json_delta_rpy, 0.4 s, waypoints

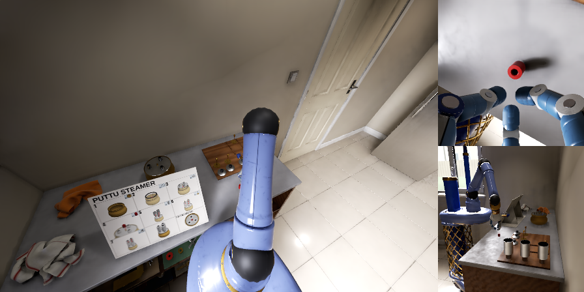R 381 -217 82, -8 30 -95, -18 -94 -28, 12, tips 0 -14 146, 12 7 145, -12 7 145. Base. Camera 15 116 786, 66 -31 -68, -42 -91 0

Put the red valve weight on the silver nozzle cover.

{"arm": {"position": {"x": -5.4, "y": -3.0, "z": -9.1}, "rotation": {"roll": 10.3, "pitch": -6.8, "yaw": -13.2}, "grip": 0.02, "thumb": {"thumb_x": 0.0, "thumb_y": 2.7, "thumb_z": -1.1}, "index": {"index_x": -2.1, "index_y": -1.8, "index_z": -0.6}, "middle": {"middle_x": 2.6, "middle_y": -1.3, "middle_z": -0.6}}, "base": {"forward": 0.0, "left": -0.2, "turn_left": 0.0}}
